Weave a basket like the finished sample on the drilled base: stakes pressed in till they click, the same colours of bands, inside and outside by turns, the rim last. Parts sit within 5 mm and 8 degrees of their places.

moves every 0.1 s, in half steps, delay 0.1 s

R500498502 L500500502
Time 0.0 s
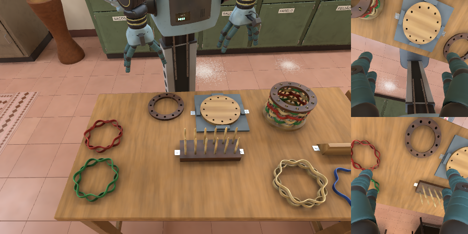C549 R466605406500600500595500530112t519434631i519566631m481566631r481434631e406545453 L552604429500600500405500470111t519566631i519434631m481434631r481566631e611561476

B503501499
B512502495
R502500502 B524504491
L506502495 B535506487
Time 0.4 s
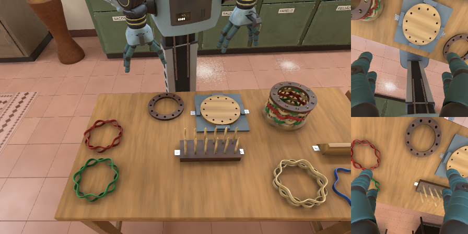C549 R466604404500600500596500529112t519434631i519566631m481566631r481434631e407545452 L552604426500600500404500471111t519566631i519434631m481434631r481566631e612561474

B544507484
L506502495 B549508481
B549508481
B546507482
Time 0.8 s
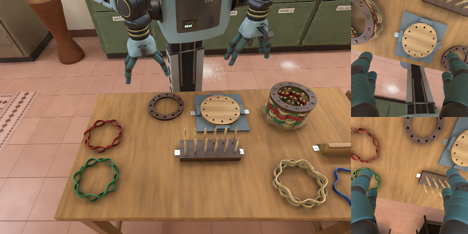C549 R470605385500600500597500523112t519434631i519566631m481566631r481434631e413545437 L558605402500600501403500477111t519566631i519434631m481434631r481566631e619561446

B541506484
B533505487
B522504492
B510502497
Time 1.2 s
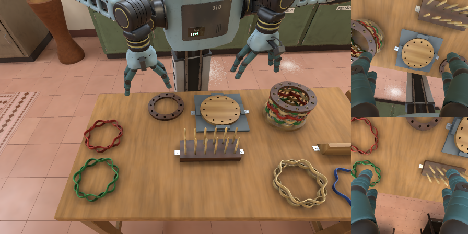C549 R471605374500600500598500520112t519434631i519566631m481566631r481434631e415545429 L559605388500600500402500480111t519566631i519434631m481434631r481566631e622561431

hold
hold
hold
hold
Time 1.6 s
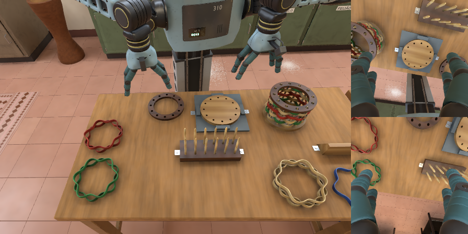C549 R471605374500600500598500520112t519434631i519566631m481566631r481434631e416545427 L559604388500600500402500480111t519566631i519434631m481434631r481566631e623561429

hold
hold
hold
hold
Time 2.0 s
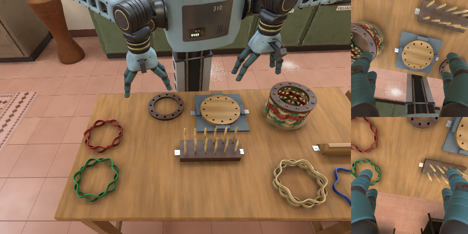C549 R472605373500600500598500520112t519434631i519566631m481566631r481434631e417545427 L559605387500600501402500480111t519566631i519434631m481434631r481566631e623561428

hold
hold
hold
hold
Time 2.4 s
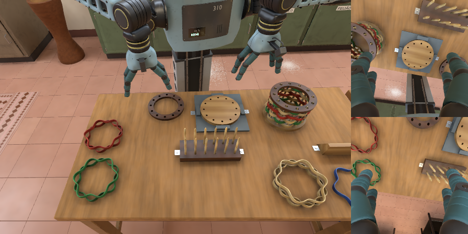C549 R471605373500600500598500520112t519434631i519566631m481566631r481434631e416545427 L559604387500600500402500480111t519566631i519434631m481434631r481566631e623561428

hold
hold
hold
hold
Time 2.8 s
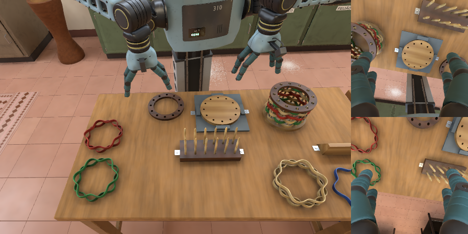C549 R471605374500600500598500520112t519434631i519566631m481566631r481434631e416545427 L559604387500600500402500480111t519566631i519434631m481434631r481566631e623561428

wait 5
R496496501498500498500
R486492499497498496500
R473486495495496493500e479514520
R460480493492494489500e471520530
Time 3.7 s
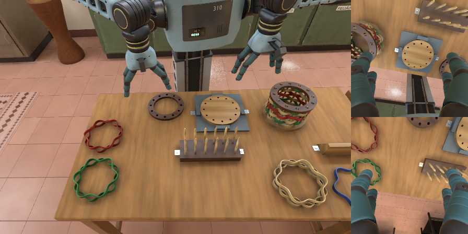C549 R471605373501600499598499520112t519434631i519566631m481566631r481434631e416545427 L559604387500600500402500480111t519566631i519434631m481434631r481566631e623561428

R451476491489492486500e462530538
R443476490486488482500e453544541
R441478489484482479500e449560542
R443482490481476475500e447576541
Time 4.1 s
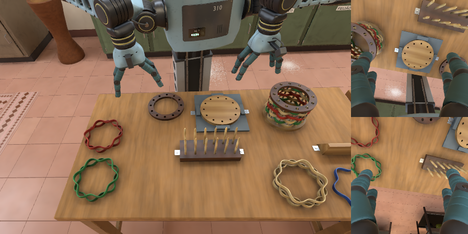C549 R464601371508599495597493524112t519434631i519566631m481566631r481434631e410550433 L559604387500600500402500480111t519566631i519434631m481434631r481566631e623561428

R451488491480468471500e451590532
R467494488476458470500e457604518
R489500486474448470500e465614500
R517504483470436471500e477618478
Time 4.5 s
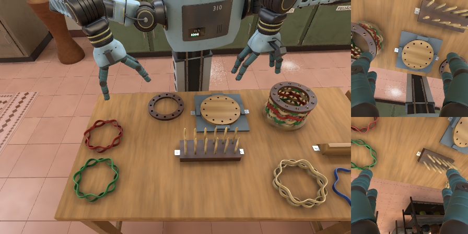C549 R456599369525596487590482540112t519434631i519566631m481566631r481434631e401564439 L559604387500600500402500480111t519566631i519434631m481434631r481566631e623561428

R547504481467426474500
R577502479461416479500e511608429 Le500500500
R606508482463410485500e527594407
R630520490468408492500e543570394
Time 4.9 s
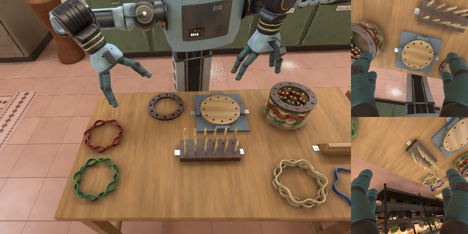C549 R461600366545588484565479573112t519434631i519566631m481566631r481434631e399582434 L559604387500600500402500480111t519566631i519434631m481434631r481566631e623561428

R647536501476410502500e556540388
R649548513482412514500e568512385
R641552524484414521500e573490393
R626552531483418528500e572468405
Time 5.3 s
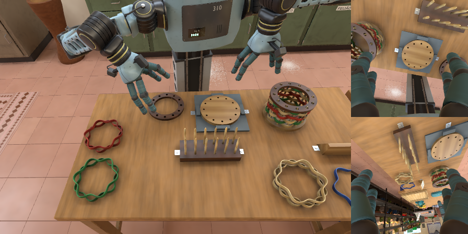C549 R481604364552585496522491597112t519434631i519566631m481566631r481434631e407591417 L559604387500600500402500480111t519566631i519434631m481434631r481566631e623561429

R606548533480424534500e572454417 Le500502498
R585546531479430539500e572442429 Le500502498
R562544527479438541500e568436442
R543540520481446540500e563432456
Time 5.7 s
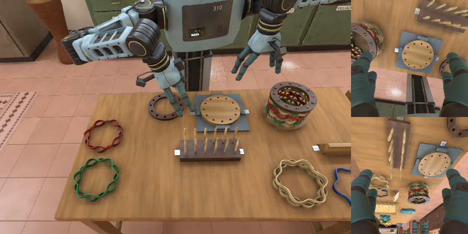C549 R501613369532594507475501597112t519434631i519566631m481566631r481434631e421583401 L559604387500600500402500480111t519566631i519434631m481434631r481566631e623561428

R523534514483454540500e555434467
R509528506484462536500e548440477
R500520502486470531500e540448484
R496514499488476525500e531458490
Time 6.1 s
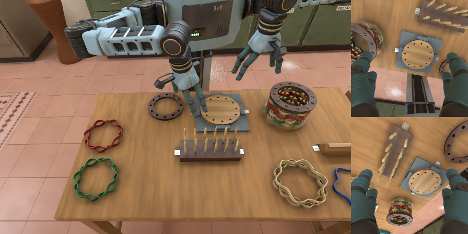C549 R504619371513599505453502588112t519434631i519566631m481566631r481434631e427575397 L559604387500600500402500480111t519566631i519434631m481434631r481566631e623561428

R496508499491484518500e523470494
Re514482497
hold
R498500502498498502500
